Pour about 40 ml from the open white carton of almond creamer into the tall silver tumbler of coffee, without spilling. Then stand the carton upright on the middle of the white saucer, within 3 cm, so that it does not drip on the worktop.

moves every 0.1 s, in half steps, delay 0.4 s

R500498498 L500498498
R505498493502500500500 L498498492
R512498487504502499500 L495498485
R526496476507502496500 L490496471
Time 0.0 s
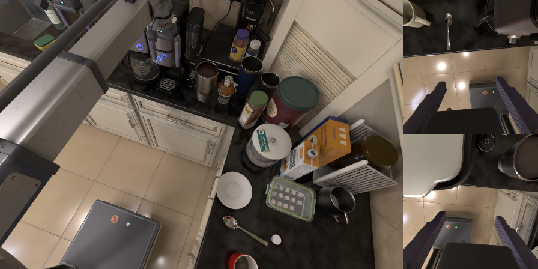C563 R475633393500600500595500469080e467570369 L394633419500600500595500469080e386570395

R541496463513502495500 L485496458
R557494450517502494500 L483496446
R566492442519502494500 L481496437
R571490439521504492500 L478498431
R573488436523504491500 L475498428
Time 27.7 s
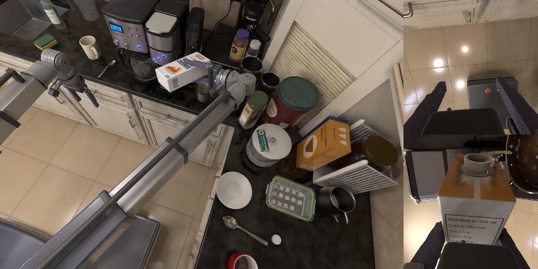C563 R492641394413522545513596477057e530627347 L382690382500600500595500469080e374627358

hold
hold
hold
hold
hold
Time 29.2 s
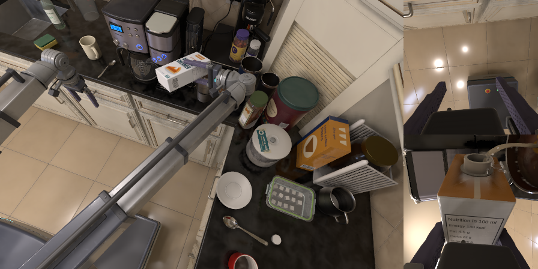C563 R492641394413522545513596477057e530627347 L382690382500600500595500469080e374627358

hold
hold
hold
hold
hold
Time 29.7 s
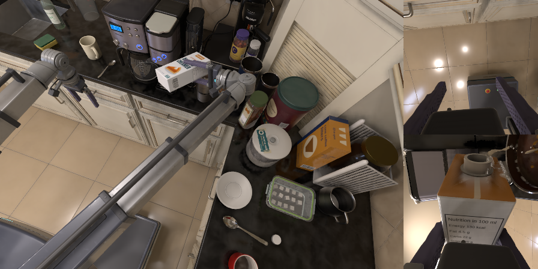C563 R492641394413522545513596477057e530627347 L382690382500600500595500469080e374627358

hold
hold
hold
hold
hold
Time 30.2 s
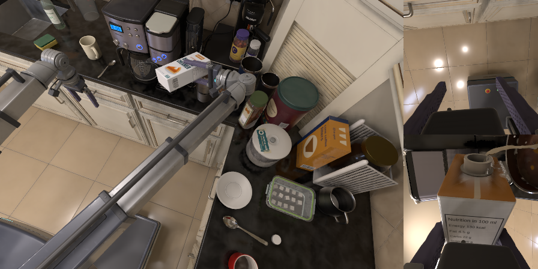C563 R492641394413522545513596477057e530627347 L382690382500600500595500469080e374627358

hold
hold
R498508498508500490500
R498518498516500480500
R497518496516500480500
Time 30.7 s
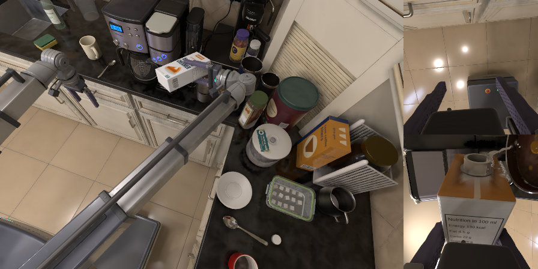C563 R492641394413522545513596477057e530627347 L382690382500600500595500469080e374627358

R497514496511500485500
R500508498508500490500
R500504500507500493500
R500502498
R498500498502500498500
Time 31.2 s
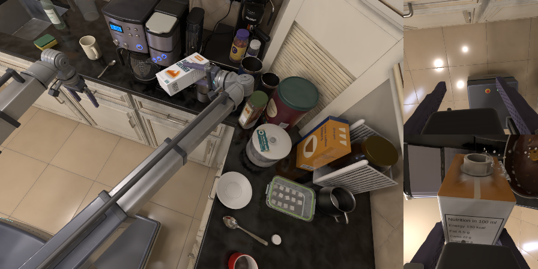C563 R492645394416528547523596485057e528627346 L382690382500600500595500469080e374627358

hold
R498498498502500500500
R495498495504500497500
R489500488503500495500
R488504480507500493500
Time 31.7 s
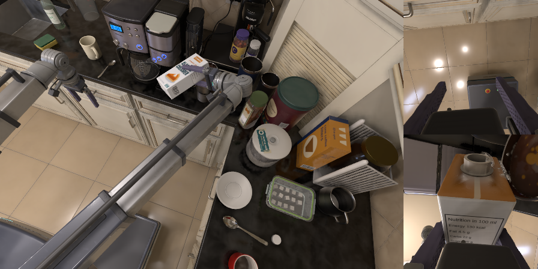C563 R492647394418531548530595490057e527627345 L382690382500600500595500469080e374627358

R491508473510500488500
R495512466515498483500
R502516459516498478500
R511518453520498476500
R517516445521498473500
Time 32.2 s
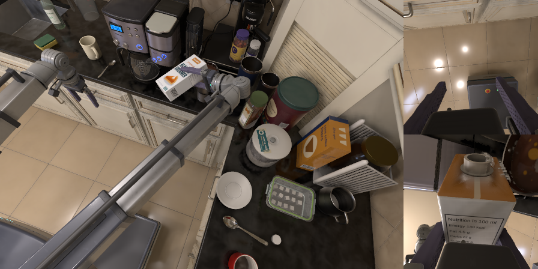C563 R491648392420533549534594493057e525627342 L382690382500600500595500469080e374627358

R526514440521498473500
R533514432521498473500
R539510423521498473500
R546508415520500476500
R549504410518502478500
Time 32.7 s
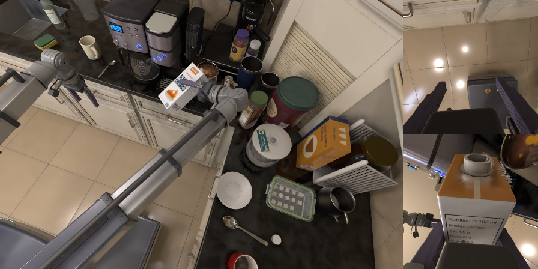C563 R493653381427541554554584508057e521627329 L382690382500600500595500469080e374627358

R551502410516502480500
R551502410514502481500
R551500410514500481500
R551498410516500478500
R550498412516500478500
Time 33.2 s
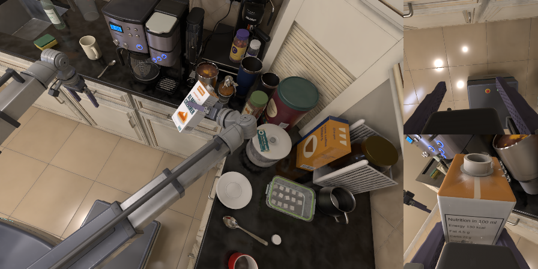C563 R504657360438547563572565523057e524627305 L382690382500600500595500469080e374627358

R552496412516502478500
R552494414516502478500
R552492412516500478500
R549490410516500478500
R550490412516500478500
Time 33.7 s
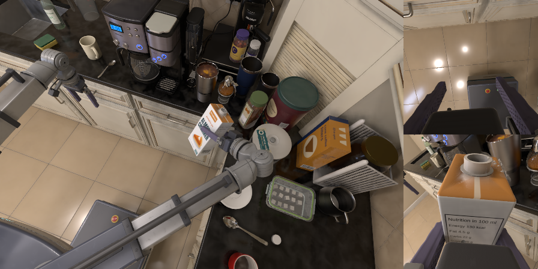C563 R519658336448548570584545531057e529627279 L382690382500600500595500469080e374627358

R550488412516500478500
R547488419514502481500
R542488426513502483500
R533488440511500485500
R525490454508500488500
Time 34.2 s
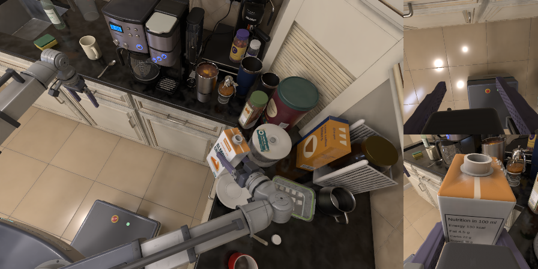C563 R533656312459546578591521535057e535627255 L382690382500600500595500469080e374627358

R518492468505500493500
R511494482503500495500
R502496491
R498496498
hold
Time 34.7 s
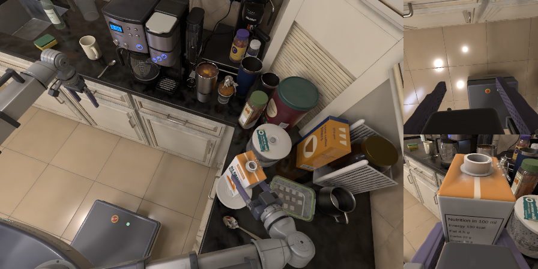C563 R544654294466543584593503536057e540627237 L382690382500600500595500469080e374627358

hold
hold
hold
R498496502
R498496502502500498500
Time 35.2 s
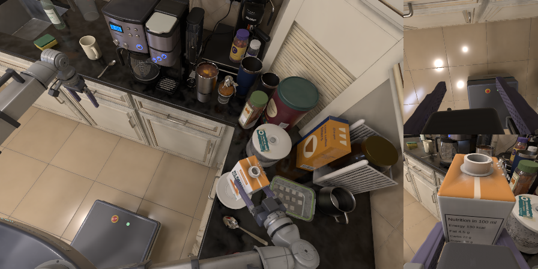C563 R545654291467542584593501536057e541627235 L382690382500600500595500469080e374627358

hold
hold
hold
R498502500 L498504500
R498514500e500516500 L498516500e500516500
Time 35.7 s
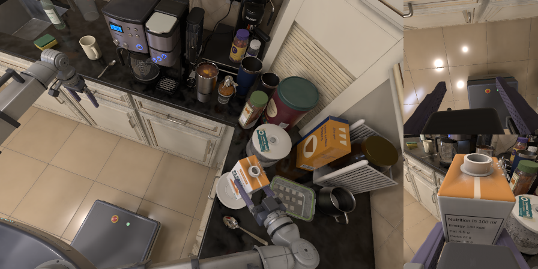C563 R546654292467542585593500536057e541627235 L382690382500600500595500469080e374627358

R498530500e500532500 L498532500e500532500
R498544500e498542500 L500546500e500542500
R498552500e498544502 L500554500e500544500
R498554498e498544502 L498556500e500544500
R498548498e498544500 L498556500e500544500
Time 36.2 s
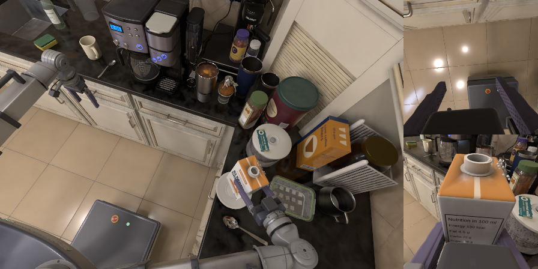C563 R545655292467542585593500536057e541628235 L382691382500600500595500469080e374628358

R498544500e500544500 L498552498e500544498
R498534500e502544498 L498542498e500544498
R498516500e502526498 L498524500e500526500
hold
R498498500498500500497
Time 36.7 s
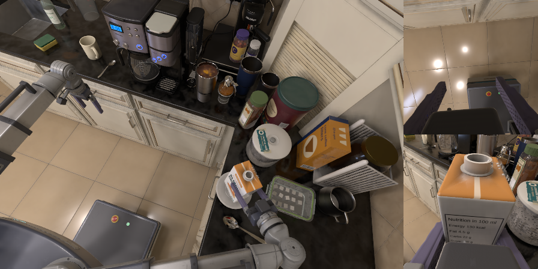C563 R545668292468544584593500536057e541641235 L382703382500600500595500469080e374641358

hold
hold
hold
hold
hold
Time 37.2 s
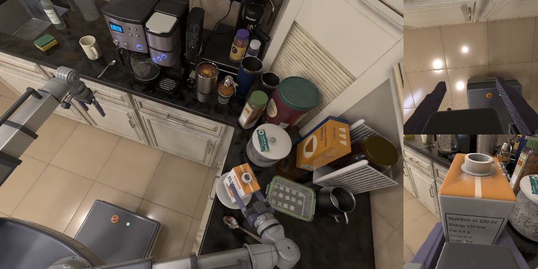C563 R546673292468542585593500536057e541646235 L382709382500600500595500469080e374646358

R498498498500500500523
hold
hold
R498498500
hold
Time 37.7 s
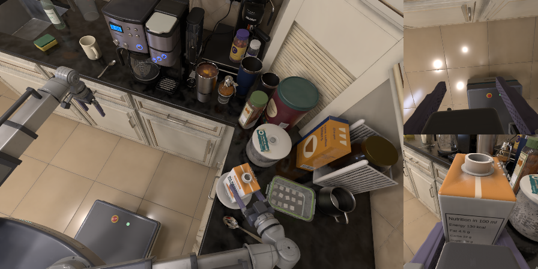C563 R546673292468542585593500536057e541646235 L382709382500600500595500469080e374646358

hold
hold
hold
R500498498
R502500489
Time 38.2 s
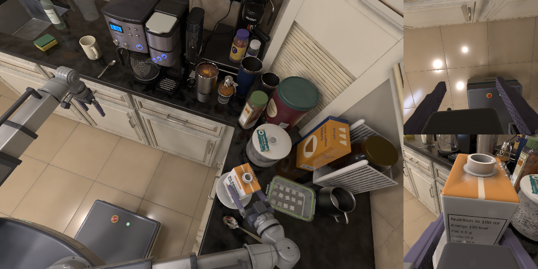C563 R545673292468542585593500536075e541646235 L382709382500600500595500469080e374646358

R507498476
R514496460
R519492443502500502500
R523486432505500503500
R525480430509500502500
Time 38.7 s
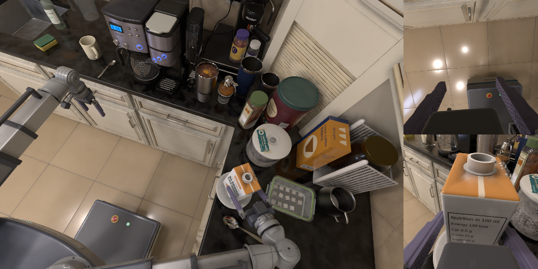C563 R546673291468542585593500536080e541646234 L382709382500600500595500469080e374646358

R524476436511500504500
R518478449509500504500
R512482467507500503500
R506488480504500501500
hold
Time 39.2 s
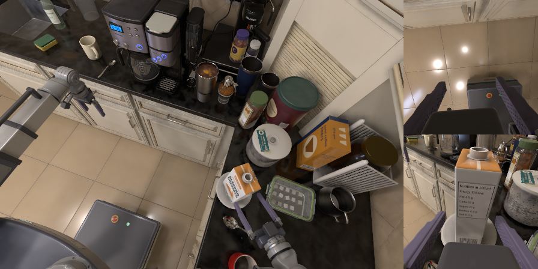C563 R551671276467538586593500536080e547646221 L382709382500600500595500469080e374646358

hold
hold
hold
R498496500
hold
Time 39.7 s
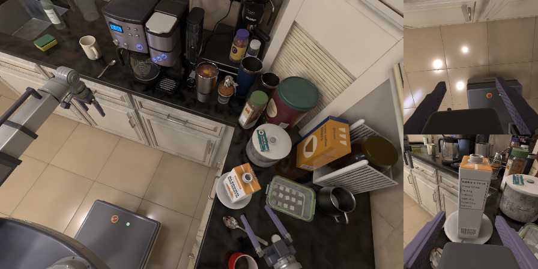C563 R555667267467533588594500535080e550646213 L382709382500600500595500469080e374646358

hold
R498498500500500500500
hold
hold
hold
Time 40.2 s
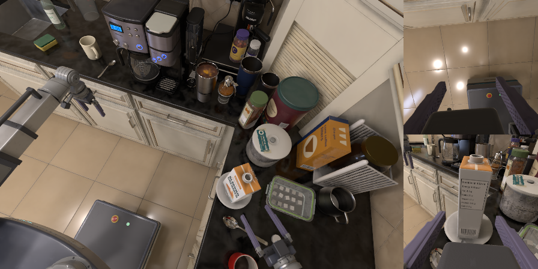C563 R555667267466533588593500536080e550646213 L382709382500600500595500469080e374646358

hold
hold
hold
hold
hold
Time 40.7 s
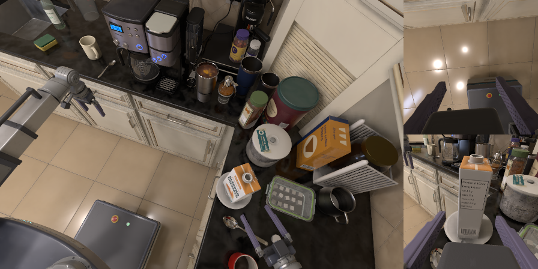C563 R555667267466533588593500536080e550646213 L382709382500600500595500469080e374646358

hold
hold
hold
